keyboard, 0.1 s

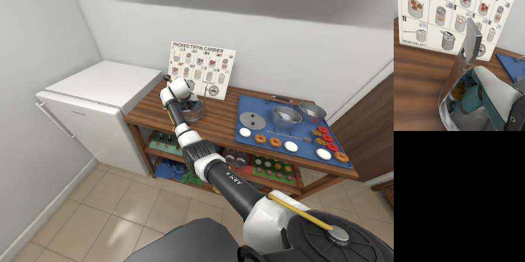R -38 476 641, -20 97 17, 63 0 77, 32, tips 15 14 124, 15 79 125, 7 43 73, -10 40 64, -22 40 56. Base. Head -25 40. Camera 507, 4 74 68, 100 -6 0

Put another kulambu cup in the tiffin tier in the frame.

> ring 0 0 2 little 1 0 1
